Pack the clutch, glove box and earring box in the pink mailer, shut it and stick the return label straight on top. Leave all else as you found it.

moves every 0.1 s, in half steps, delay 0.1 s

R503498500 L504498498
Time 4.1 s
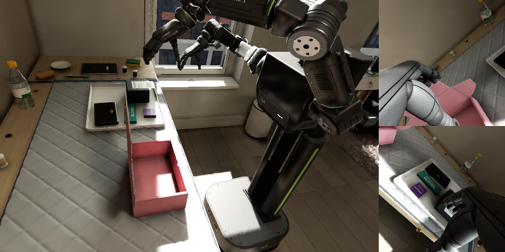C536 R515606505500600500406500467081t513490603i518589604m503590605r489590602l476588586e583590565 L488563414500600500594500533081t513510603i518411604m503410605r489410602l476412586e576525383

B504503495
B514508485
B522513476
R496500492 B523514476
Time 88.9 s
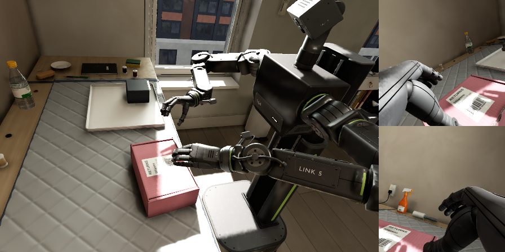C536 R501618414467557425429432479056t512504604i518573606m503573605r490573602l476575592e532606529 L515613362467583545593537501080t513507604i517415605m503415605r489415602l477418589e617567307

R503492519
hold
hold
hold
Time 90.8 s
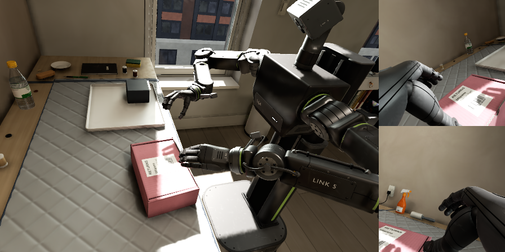C536 R502615421468557425429432479055t513506604i518573606m503573605r490574602l476575592e535603534 L520610358467583545593537500080t513507604i517415605m503415605r489415602l477418589e623572306

done
